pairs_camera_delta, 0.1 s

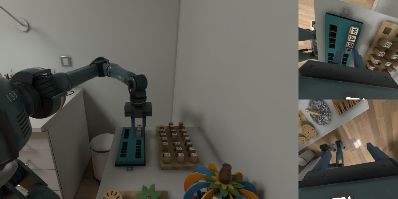R -210 148 5, -1 93 36, -22 35 -91, 110. L -45 130 738, 0 94 35, 100 -1 4, 32. Base. Camera 432, 1 -93 -36

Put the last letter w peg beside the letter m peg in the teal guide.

L: position x=+6 y=-16 z=-15
